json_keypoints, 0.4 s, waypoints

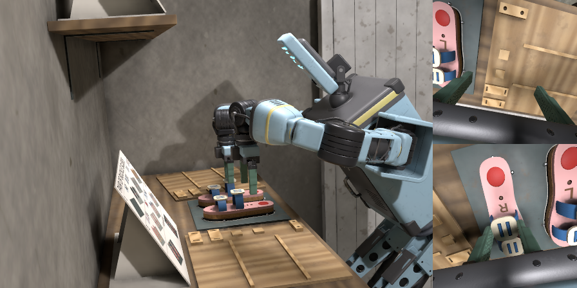R 511 -97 100, 1 1 -100, -1 100 1, 42. L 509 212 161, 0 0 -100, 1 100 0, 110. Base. Camera 793 1574 559, -14 -97 -19, -99 16 -6
{"right": {"points": [510.8, -98.0, 220.1, 511.7, -128.3, 100.0, 511.1, -66.2, 100.3]}, "left": {"points": [508.6, 212.9, 280.9, 509.6, 277.3, 160.6, 508.7, 147.5, 161.2]}, "base": [0.0, 0.0, 0.000]}

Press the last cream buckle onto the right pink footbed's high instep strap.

{"right": {"points": [511.8, -98.7, 203.7, 511.7, -125.5, 83.7, 511.1, -71.5, 83.8]}, "left": {"points": [510.1, 212.7, 280.1, 510.9, 277.1, 159.9, 510.0, 147.4, 160.4]}, "base": [-0.1, 0.0, 0.000]}
